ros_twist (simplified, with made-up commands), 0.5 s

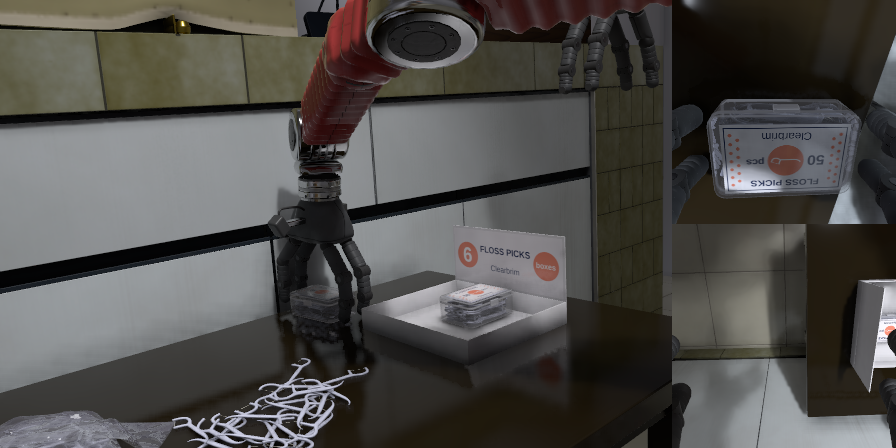R 511 13 295, 0 0 -100, 0 100 0, 126, tips 18 -74 147, 18 74 147, -18 74 147, -18 -74 147. L 761 338 22, 8 2 -100, 98 18 9, 103, tips 18 60 147, 18 -59 147, -18 -60 147, -18 60 147. Camera 61 794 260, 81 -57 -15, -58 -81 -8

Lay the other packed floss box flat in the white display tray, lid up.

right_twist: {linear: {x: 0.000, y: 0.000, z: 0.000}, angular: {x: 0.00, y: 0.00, z: 0.00}}
right_gripper: {position: 0.126}
right_thumb: {thumb_x: 0.000, thumb_y: 0.000, thumb_z: 0.000}
right_index: {index_x: 0.000, index_y: 0.000, index_z: 0.000}
right_middle: {middle_x: 0.000, middle_y: 0.000, middle_z: 0.000}
right_ring: {ring_x: 0.000, ring_y: 0.000, ring_z: 0.000}
left_twist: {linear: {x: -0.001, y: 0.000, z: 0.000}, angular: {x: 0.00, y: 0.00, z: -0.01}}
left_gripper: {position: 0.079}
left_thumb: {thumb_x: 0.000, thumb_y: -0.025, thumb_z: 0.000}
left_index: {index_x: 0.000, index_y: 0.026, index_z: 0.000}
left_middle: {middle_x: 0.000, middle_y: 0.025, middle_z: 0.000}
left_ring: {ring_x: 0.000, ring_y: -0.027, ring_z: 0.000}
